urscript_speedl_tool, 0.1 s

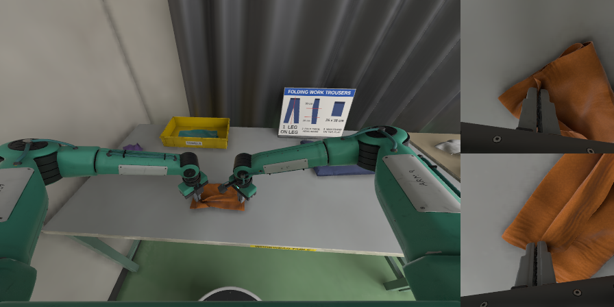R 48 607 370, 0 100 -1, -68 1 74, 2. L -146 607 378, 0 100 -1, 71 0 71, 3. Base. Head 0 42. Camera 630, 0 67 74, 100 0 0

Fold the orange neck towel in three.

speedl(in_tool([0.004, 0.000, -0.004, 0.00, 0.00, 0.00]), a=5) # right
rq_move(223) # right
speedl(in_tool([0.000, 0.000, 0.000, 0.00, 0.00, 0.00]), a=5) # left
rq_move(223) # left
set_base([0.000, 0.000, 0.00])
set_head([0.00, 0.00])
